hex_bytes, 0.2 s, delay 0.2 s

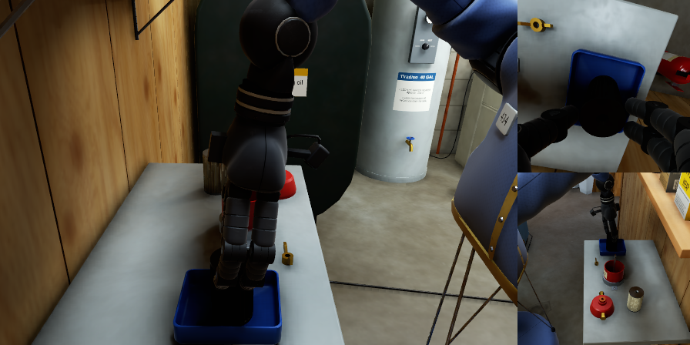R -25 295 411, -17 98 -3, 16 0 -99, 53, tips 0 -41 177, 15 35 178, -15 35 178. Camera 389, 1 41 91, 100 -2 0

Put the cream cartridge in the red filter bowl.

7E580178480080080085580080E801800800800800800800
